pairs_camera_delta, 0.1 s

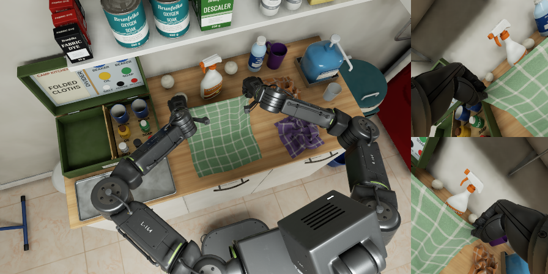R 154 -172 1079, -8 18 98, -35 -93 14, 0, tips 13 27 104, 19 40 105, 6 39 105, -11 39 102, -23 40 92. L -87 -104 1050, -6 16 98, 22 96 -15, 0, tips 13 -28 104, 18 -39 105, 5 -39 106, -11 -38 102, -23 -40 91. Base. Camera 2077, 1 -37 -93

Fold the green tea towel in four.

R: position x=+9 y=+21 z=+8 rotation rx=+0.4 ry=+0.2 rz=-0.1 thumb thumb_x=+3 thumb_y=+27 thumb_z=-11 index index_x=-3 index_y=-15 index_z=-7 middle middle_x=-2 middle_y=-7 middle_z=-4 ring ring_x=+0 ring_y=+0 ring_z=+0 little little_x=+0 little_y=+1 little_z=+0 | L: position x=+9 y=+22 z=+8 rotation rx=+0.3 ry=-0.2 rz=+0.1 thumb thumb_x=+3 thumb_y=-26 thumb_z=-11 index index_x=-3 index_y=+15 index_z=-8 middle middle_x=-1 middle_y=+9 middle_z=-5 ring ring_x=+0 ring_y=+0 ring_z=+0 little little_x=+0 little_y=+0 little_z=+0 | base forward=+0 left=+0 turn_left=+0.0
